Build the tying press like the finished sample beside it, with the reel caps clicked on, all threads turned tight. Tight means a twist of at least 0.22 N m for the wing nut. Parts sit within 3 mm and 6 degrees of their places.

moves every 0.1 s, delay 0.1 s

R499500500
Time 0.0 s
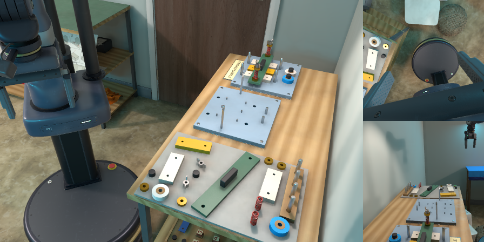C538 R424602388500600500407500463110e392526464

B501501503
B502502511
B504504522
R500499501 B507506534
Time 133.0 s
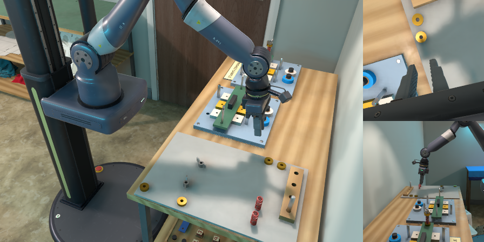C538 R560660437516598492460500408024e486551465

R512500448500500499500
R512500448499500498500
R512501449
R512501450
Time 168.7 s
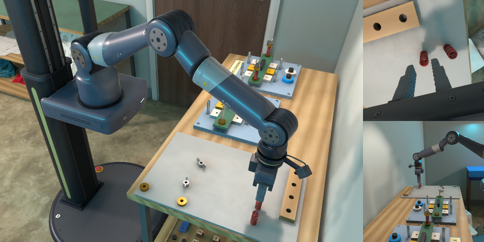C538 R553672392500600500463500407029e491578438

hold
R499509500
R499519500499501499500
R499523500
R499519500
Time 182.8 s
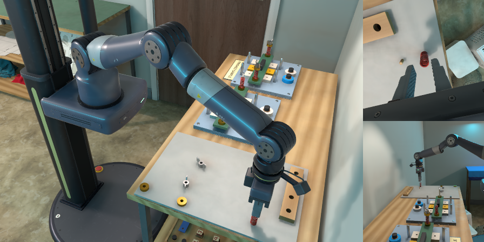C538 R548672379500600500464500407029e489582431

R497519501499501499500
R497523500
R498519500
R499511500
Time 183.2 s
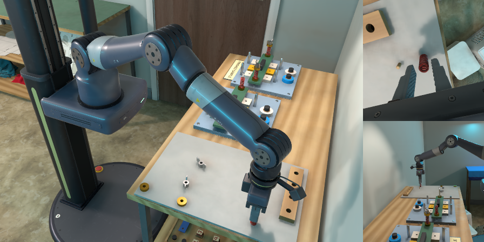C538 R547680379500600500463500407029e489586430

R500503501
hold
R499499501500500500471
R499499500
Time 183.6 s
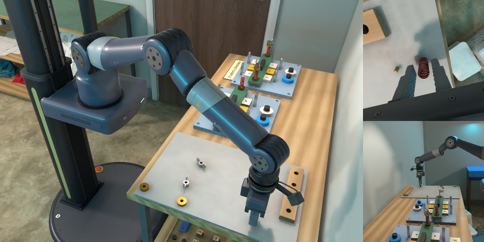C538 R547682379500600500463500407029e490586430

hold
hold
hold
hold
R499493501
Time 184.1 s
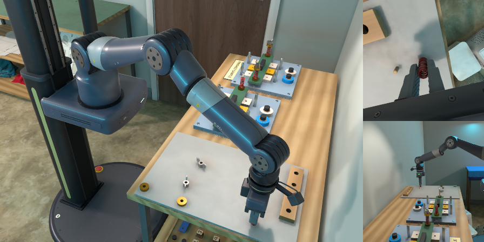C538 R547682379500600500463500407016e490586430

R499486501
R499477500
R499470502
R498466513
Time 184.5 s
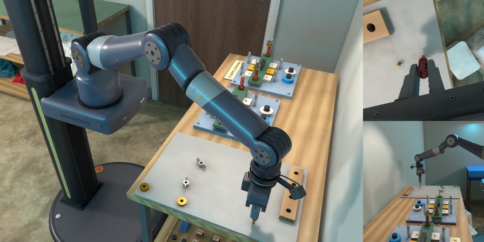C538 R547673379500600499463500407016e488581431

R496465527
R495470539
R494477546
R493484550
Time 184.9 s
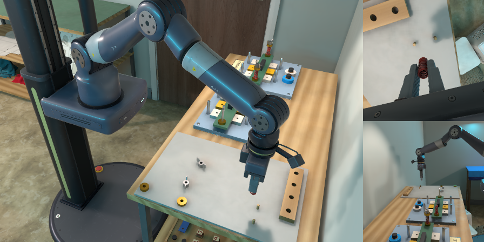C538 R545660394501600499463499407016e484564441

R493487552
R493489552
R493490553
R492492552
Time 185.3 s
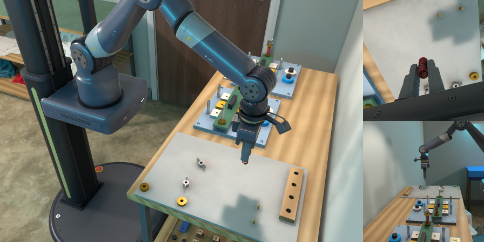C538 R542656417501600499463499407016e480551454

R492492552501501500500
R492492552
R493493553
R493494553
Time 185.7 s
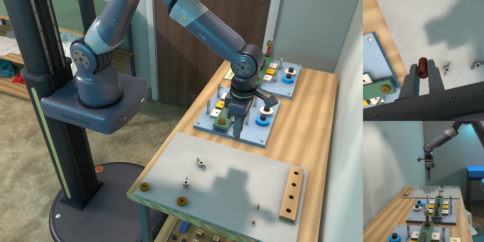C538 R538653440500600499463500407016e475543466

R493494552
R492494552
R493494550
R493496547500501500500
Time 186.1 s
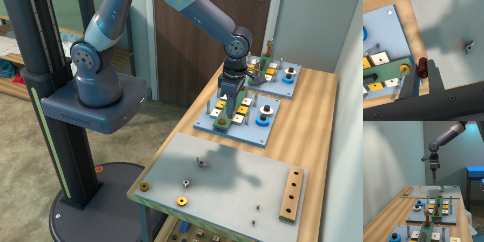C538 R535650462501600499463499407016e471537477

R494498539
R496501529
R497503520
R498502509
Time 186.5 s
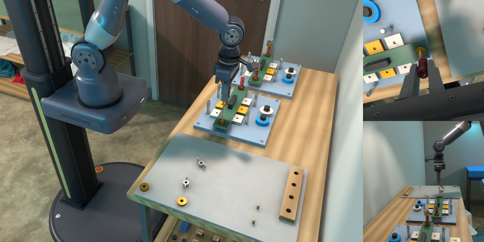C538 R533651475500600499462499408016e469536482

hold
hold
hold
R499499500
R499501500
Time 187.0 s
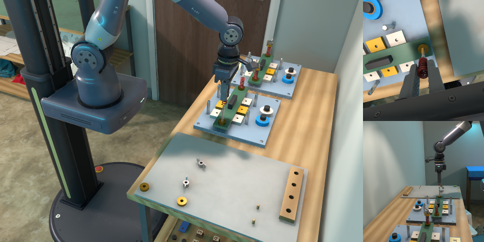C538 R533651476500600499462499408016e469536483

R499503500
R499505500
R499505500
R499506499
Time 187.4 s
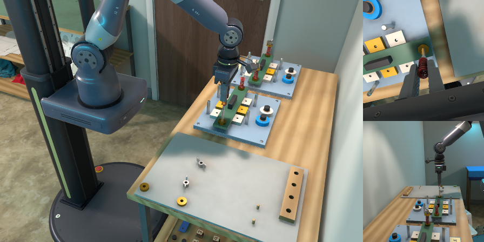C538 R533653476500600499462499408016e470537483

R499506499
R499505499
R499505500
R499505500
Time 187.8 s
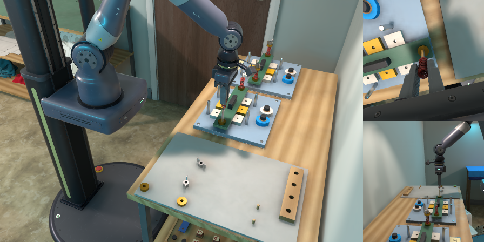C538 R533655476500600499462499408016e472538482

R499505500
R499505499
R499505499
R499505500
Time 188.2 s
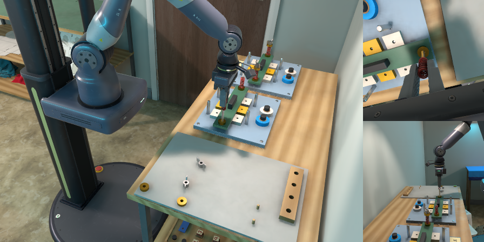C538 R533658476500600499462499408016e473538482

R499504500
hold
hold
hold
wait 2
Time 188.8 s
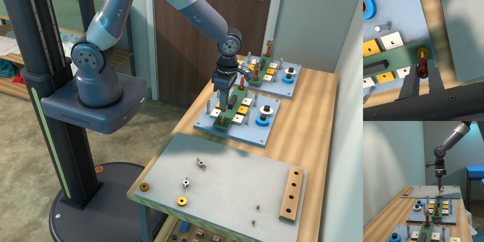C538 R533659476500600499462499408016e474539482

R500499499
hold
R499500499
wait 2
R499507499500500501500
R499515499
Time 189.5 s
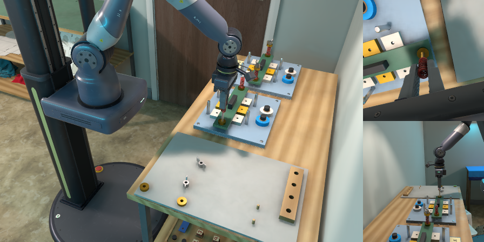C538 R533660476500600499462499408016e475540482

R499522499
R499524500
R499519500
R499511499
